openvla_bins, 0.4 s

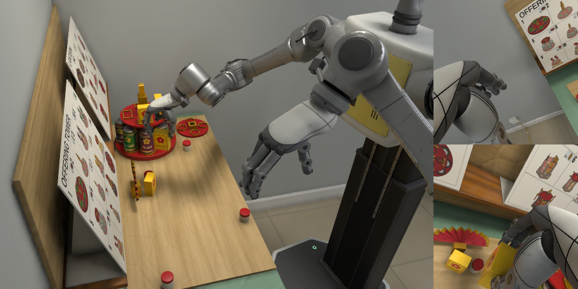R -186 -39 1261, -4 83 56, -98 -14 14, 45, tips 13 18 134, 26 78 136, 7 79 135, -11 46 60. L 107 53 673, -4 81 59, 90 -23 37, 104, tips 9 10 133, 25 -112 135, 7 -113 135, -11 -113 131. Base. Camera 948, 4 -81 -59

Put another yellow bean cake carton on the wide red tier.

120 63 166 132 110 111 73 128 128 128 128 128 128 128 128 128 128 128 128 128 128 128 128 128 128 255 128 128 128 128 128 128 128 128 128 128 128 128 128 128 128
